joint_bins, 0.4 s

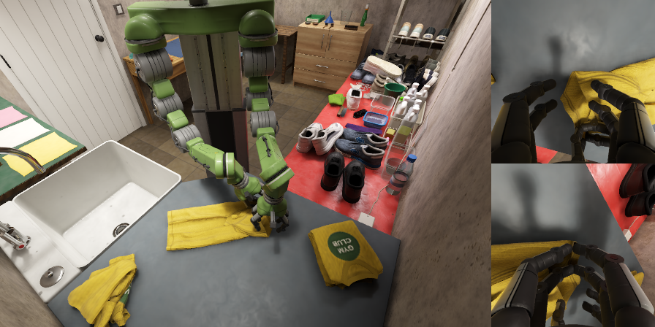R joints -37 7 41 62 164 120 81, 435 200 893, -9 46 -88, -16 87 47, 0, tips 19 -8 144, 18 7 144, -18 5 143, -18 -5 142. L joints 5 -7 80 32 53 -133 131, 535 220 901, 0 -6 -100, -7 -100 6, 52, tips 19 34 147, 18 -34 147, -18 -34 147, -18 34 146. Torso joints 706. Base. Camera 980 177 1621, -72 -4 -69, -1 100 -5

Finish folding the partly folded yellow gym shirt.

128 128 128 128 128 128 128 0 128 128 128 128 128 128 128 128 128 128 128 128 129 128 126 129 126 130 126 106 128 128 128 128 128 128 128 128 128 128 128 128 128 128 128 128
